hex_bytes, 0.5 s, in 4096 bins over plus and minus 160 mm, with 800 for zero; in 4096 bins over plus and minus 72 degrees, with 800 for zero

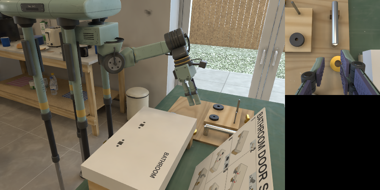R 208 375 766, 35 91 -22, -46 -4 -89, 26. Base. Camera 529, 0 42 91, 100 1 0

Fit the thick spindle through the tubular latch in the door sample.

BC02709DD83280D806C8E800800800
